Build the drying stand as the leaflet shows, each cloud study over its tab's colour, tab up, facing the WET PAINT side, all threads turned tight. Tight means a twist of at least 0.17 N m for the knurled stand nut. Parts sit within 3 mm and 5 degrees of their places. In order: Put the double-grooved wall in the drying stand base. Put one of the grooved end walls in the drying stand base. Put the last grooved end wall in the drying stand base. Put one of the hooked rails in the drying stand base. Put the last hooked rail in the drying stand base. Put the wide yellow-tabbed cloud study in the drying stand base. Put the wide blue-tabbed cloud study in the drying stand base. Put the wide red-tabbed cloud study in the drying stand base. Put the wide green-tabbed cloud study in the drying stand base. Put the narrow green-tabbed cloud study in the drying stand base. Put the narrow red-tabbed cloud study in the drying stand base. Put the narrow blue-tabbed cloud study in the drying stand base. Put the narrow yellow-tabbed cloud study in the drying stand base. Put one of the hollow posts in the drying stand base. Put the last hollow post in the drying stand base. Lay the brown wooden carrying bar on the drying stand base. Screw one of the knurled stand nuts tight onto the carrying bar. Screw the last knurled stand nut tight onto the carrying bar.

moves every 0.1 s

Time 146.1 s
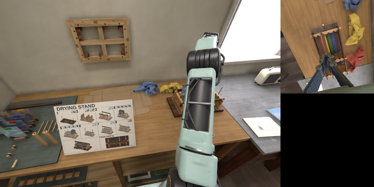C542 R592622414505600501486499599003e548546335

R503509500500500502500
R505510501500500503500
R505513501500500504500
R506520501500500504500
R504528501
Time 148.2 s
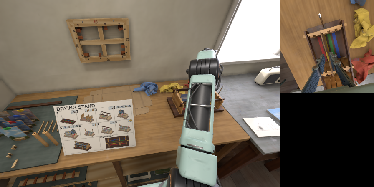C542 R595641414499600501486499599020e553555338

R495455499
R487453498
R473461497
R460476496499500500500
R452491495
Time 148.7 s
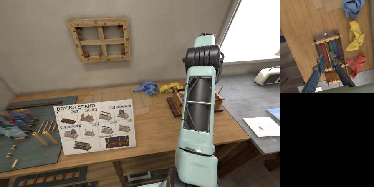C542 R581622413499600501486499599020e546543334

R450503495
R450512494
R451516495
R451519495500499500500
R452519495
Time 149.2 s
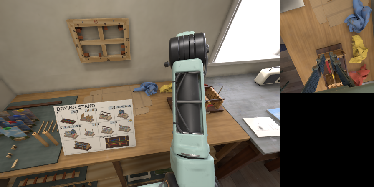C542 R554630410500600501486499599020e530534330

R453519494
R454519495
R457518495
R466514496
R481508498
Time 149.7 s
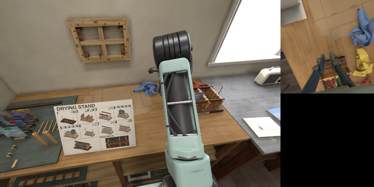C542 R533639407500600501486499599020e519533328

hold
hold
hold
hold
B500501500
B500504500
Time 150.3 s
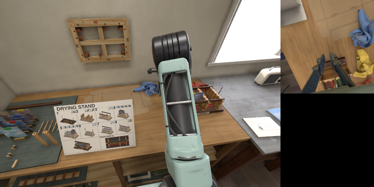C542 R532639407500600501486499599020e518533328

B500507500
B500509500
B500511500
B500514500
B500517500
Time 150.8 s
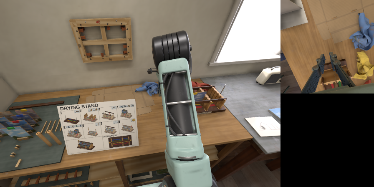C542 R532639407499600501486499599020e518533328

B500519500
B500521501
B500523501
B500525500
B500527500
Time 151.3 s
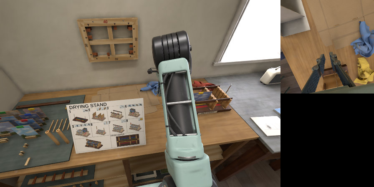C542 R532639407500600501486499599020e517533328

B500529500
B500531500
B500533500
B500534501
B500535501
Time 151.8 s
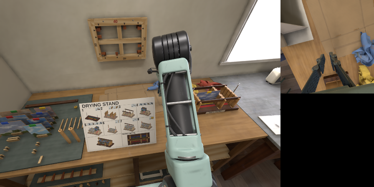C542 R532639407500600501486499599020e518533328

B500536500
B500537500
B500539500
B500540501
B500540501
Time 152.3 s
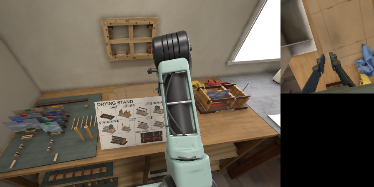C542 R532639407500600501486499599020e518533328

B500540500
B500540500
B500540500
B500540501
B500539501
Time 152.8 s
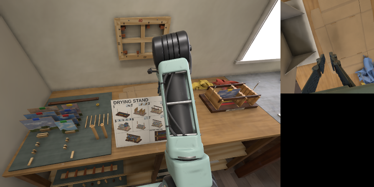C542 R533639407500600501486499599020e518533328

B500539501
B500538500
B500538500
B500537500
B500536500
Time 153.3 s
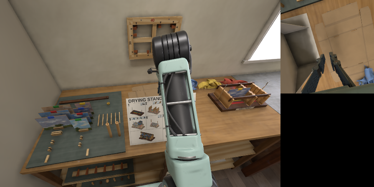C542 R533639407500600501486499599020e518533328

B500534500
B500533501
B500531501
B500530500
B500528500
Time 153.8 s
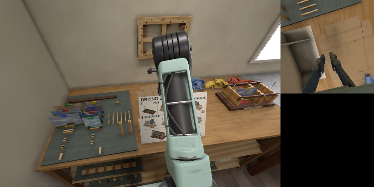C542 R533639407500600501486499599020e518533328

B500527500
B500524500
B500522500
B500520501
B500517501
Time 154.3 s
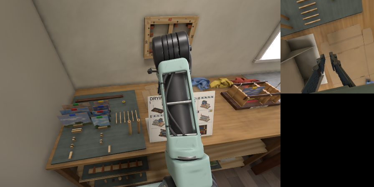C542 R533639407500600501486499599020e518533328

B500515500
B500512500
B500510500
B500507500
B500505500
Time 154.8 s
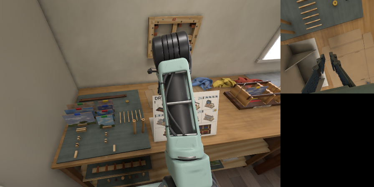C542 R533639407500600501486499599020e518533328

R500500500
hold
hold
R482500499
R462501497
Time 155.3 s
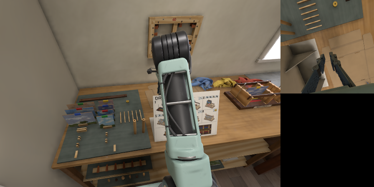C542 R530639407499600501486499599020e516533328

R448501495
R446500494
R444500493
R445501492
R444501491
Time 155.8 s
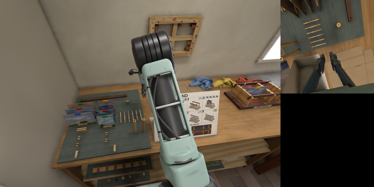C542 R504639404500600501486499599020e504532324

R444501490
R445501489
R445501488
R446501488
R445501487
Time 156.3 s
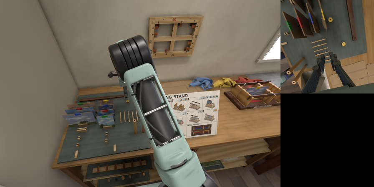C542 R471640397500600500486500599020e491534320

R446501485500499501500
R447501484
R446500483
R447501482
R448501481
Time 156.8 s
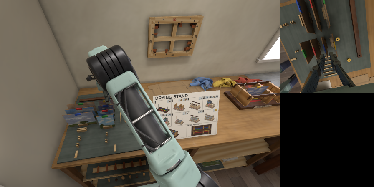C542 R442640389500600500485500599020e479539315

R447501480
R447501478
R448501478
R448500477499500501500
R449501477
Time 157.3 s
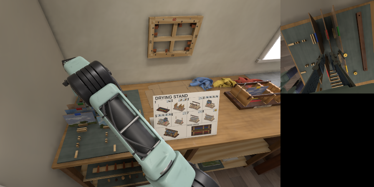C542 R414641377500600499485500599020e466548311

R456501479
R464501482
R480500489
hold
R500500501
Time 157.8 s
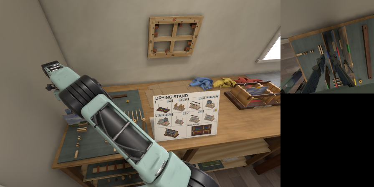C542 R398641369500600499485501599020e460556309

hold
hold
R500509501
R500518502
R500520501
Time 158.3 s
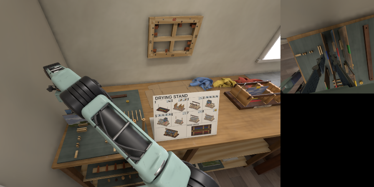C542 R398643370499600499485501599020e459557310

R500515500
R500509500
R500506500
hold
hold
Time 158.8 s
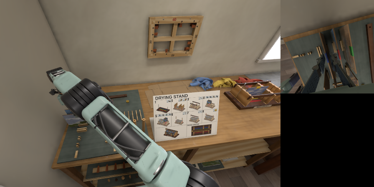C542 R398650370499600499485501599020e459559310

R500500500500500500480
hold
R500500500
hold
hold
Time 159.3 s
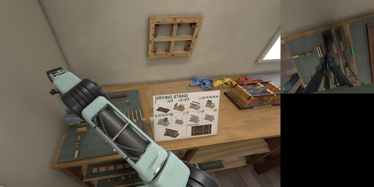C542 R398650370499600499485501599003e459559310

hold
R500497500
R500481500
R500463500
R500449500
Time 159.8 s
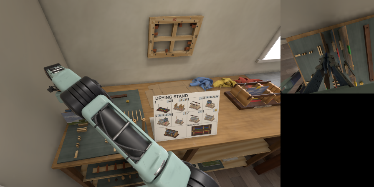C542 R398642370499600499485501599003e460556309

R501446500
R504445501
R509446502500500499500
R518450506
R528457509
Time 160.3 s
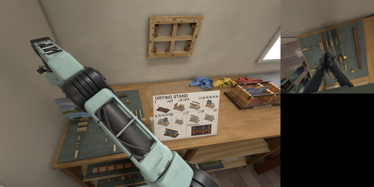C542 R402613371500600500485500599003e464549310

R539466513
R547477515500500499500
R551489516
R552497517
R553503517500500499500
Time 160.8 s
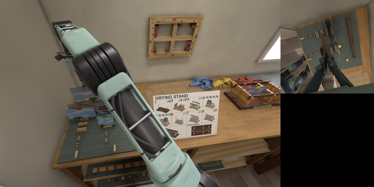C542 R424603378500600500484500599003e478533308

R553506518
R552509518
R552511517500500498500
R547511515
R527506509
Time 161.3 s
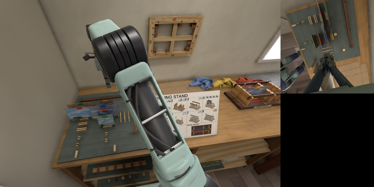C542 R454608388501600500484501599000e488526309

R509502503
hold
R499500500500500500520
R491506500499500500500
R478515499497500500500
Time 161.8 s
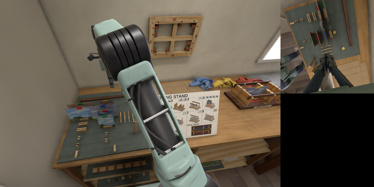C542 R455609389501600499485501599005e488527310

R466523498495500500500
R461526498495500500500
R462526498495500500500
R466524498496500500500
R469524498496500500500
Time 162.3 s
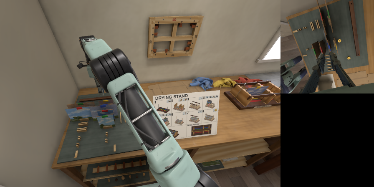C542 R437622388502599490484510598020e479543319

R471524498496500500500
R474527499497500500500
R476529499497501501500
R482530499
R489530500499500501500
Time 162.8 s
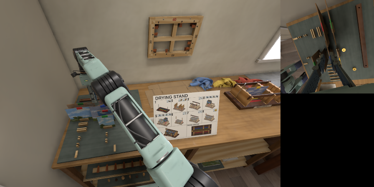C542 R424635387502599484485516598020e472564326

R494521500
R498510500
R500501500500500500500
hold
hold
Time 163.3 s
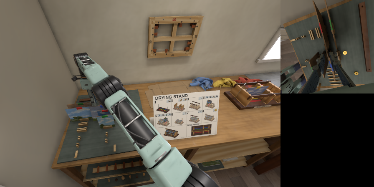C542 R422642387502599483485517597020e471568327

R500507500
R501514498
R501517497
R500514498
R500510499
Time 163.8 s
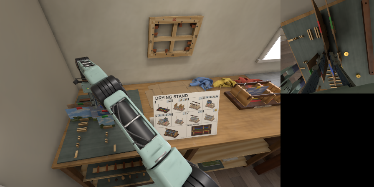C542 R422648386502599483485517597020e471567326

R500507499
hold
hold
R500500500500500500480
hold
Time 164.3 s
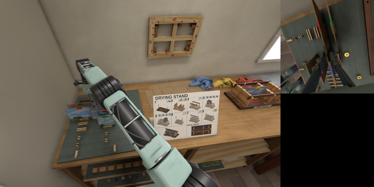C542 R422650386502599483485517597018e471567326

hold
hold
hold
hold
R500498500
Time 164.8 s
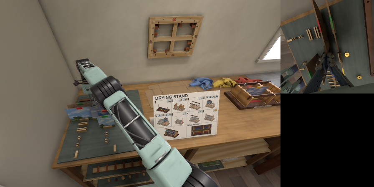C542 R422650386502599483485517597003e471568326

R500487498502500500500
R501473495504500501500
R501463489509500502500
R503459485512500502500
R503453487509500501500
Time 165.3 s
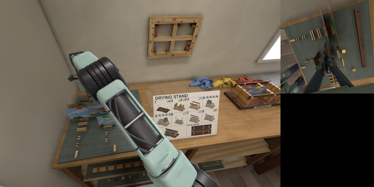C542 R423634381499600497485503599003e472546315

R502449494504500500500
R501447499501500499500
R504448501
R517456505
R531468510
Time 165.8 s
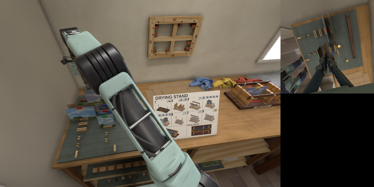C542 R428608382499600500485500599003e477535309

R542482514499501499500
R548494515
R549503515500500499500
R549506515
R550508515500500498500
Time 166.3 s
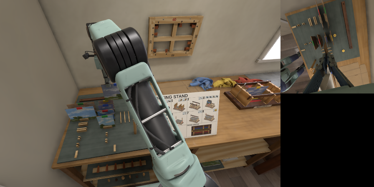C542 R454606390500600499485501599003e488527310

R550510516
R550512516
R551513516501500499500
R551512516
R550511515
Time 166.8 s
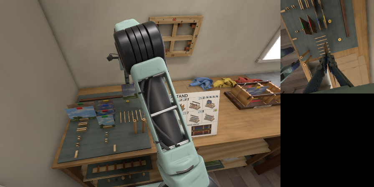C542 R481613398501600500485500599003e497525314

R546510514500500498500
R537509512
R521505507
R507502502
hold
